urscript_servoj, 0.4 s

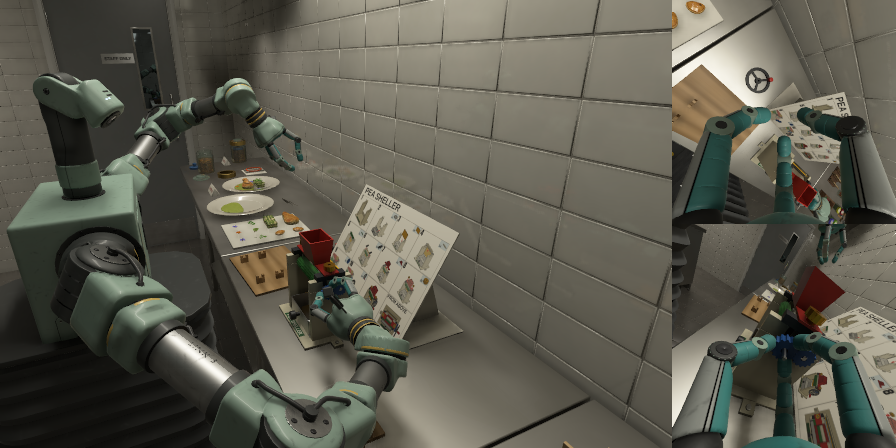R joints 61 59 -81 102 -23 54 147, 450 -112 139, 1 100 -3, 100 -1 6, 22, tips 0 -19 145, 17 10 146, -16 10 146. L joints 131 63 -104 108 -113 92 16, 527 331 328, 56 -11 -82, 83 -2 56, 36, tips 0 26 147, 22 -13 147, -22 -13 146. Torso joints 392. Base. Camera 139 -848 618, 38 85 -37, 91 -41 -2
servoj([1.0651, 1.0279, -1.4109, 1.7819, -0.4015, 0.9409, 2.5598]) # right
rq_move(215) # right
set_thumb([0.000, -0.019, 0.145]) # right
set_index([0.017, 0.010, 0.146]) # right
set_middle([-0.016, 0.010, 0.146]) # right
servoj([2.2844, 1.1016, -1.8114, 1.8934, -1.9659, 1.6083, 0.2744]) # left
rq_move(191) # left
set_thumb([0.000, 0.026, 0.147]) # left
set_index([0.022, -0.013, 0.147]) # left
set_middle([-0.022, -0.013, 0.146]) # left
set_torso([0.392])
set_base([0.000, 0.000, 0.0000])

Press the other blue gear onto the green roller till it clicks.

servoj([1.0958, 1.0070, -1.4536, 1.8020, -0.3642, 0.8868, 2.5578]) # right
rq_move(209) # right
set_thumb([0.001, 0.012, 0.124]) # right
set_index([-0.022, -0.012, 0.109]) # right
set_middle([0.023, -0.011, 0.112]) # right
servoj([2.2841, 1.1025, -1.8112, 1.8929, -1.9655, 1.6076, 0.2737]) # left
set_thumb([0.000, 0.025, 0.147]) # left
set_index([0.023, -0.013, 0.147]) # left
set_base([0.000, 0.000, -0.0003])
